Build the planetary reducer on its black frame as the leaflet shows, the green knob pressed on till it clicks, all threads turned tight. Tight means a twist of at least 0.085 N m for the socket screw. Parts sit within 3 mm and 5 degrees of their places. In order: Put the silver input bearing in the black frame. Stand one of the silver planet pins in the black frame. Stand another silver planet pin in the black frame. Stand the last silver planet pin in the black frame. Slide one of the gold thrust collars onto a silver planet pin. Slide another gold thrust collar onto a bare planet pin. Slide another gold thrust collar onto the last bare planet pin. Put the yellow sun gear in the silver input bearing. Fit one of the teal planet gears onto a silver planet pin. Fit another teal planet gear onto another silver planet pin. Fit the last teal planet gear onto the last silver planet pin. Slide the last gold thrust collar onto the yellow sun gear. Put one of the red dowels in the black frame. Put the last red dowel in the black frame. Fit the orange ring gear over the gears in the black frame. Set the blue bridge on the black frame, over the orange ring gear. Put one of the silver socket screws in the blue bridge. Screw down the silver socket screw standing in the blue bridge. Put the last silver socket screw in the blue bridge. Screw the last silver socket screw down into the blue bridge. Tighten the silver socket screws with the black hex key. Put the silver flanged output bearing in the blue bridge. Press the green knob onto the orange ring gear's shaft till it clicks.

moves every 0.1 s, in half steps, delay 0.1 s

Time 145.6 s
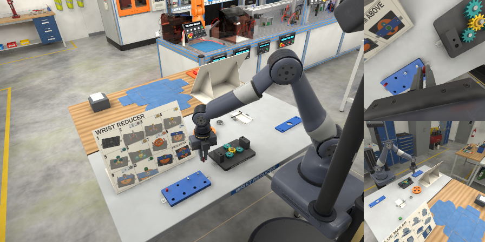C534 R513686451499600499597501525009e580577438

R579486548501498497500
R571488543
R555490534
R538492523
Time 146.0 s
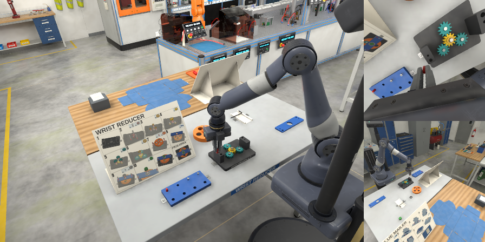C534 R527684460500600500597500526009e590572440

R519496510
hold
hold
hold
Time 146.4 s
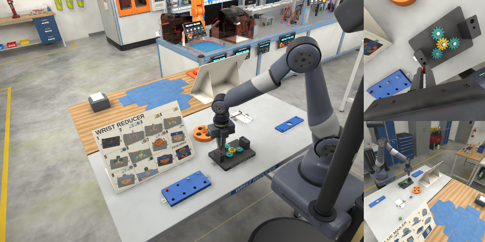C534 R530684462501600500597500526009e591572440

hold
R503498501
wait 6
R503516501
R502532499
R502530499
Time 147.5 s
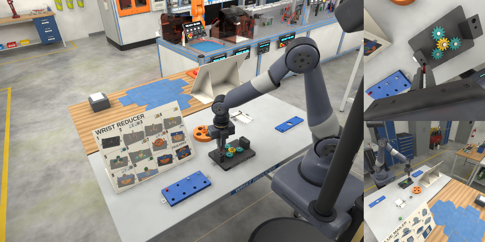C534 R530687462501600500597499526009e589573441

R503520501
R503518501
R503518501
R502512499
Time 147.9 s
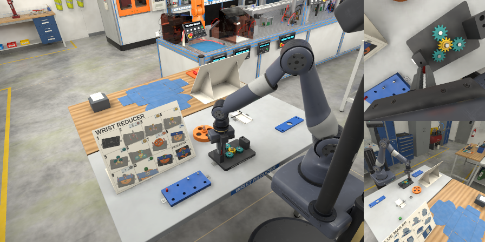C534 R530692462501600500597499526009e587574442

hold
hold
R502500499501500502510
R502500499501500502508
R502500499
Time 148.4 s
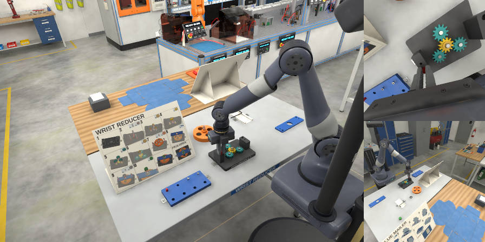C534 R530692462500600501597500526016e587574442

hold
hold
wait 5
R498476501
R490454494
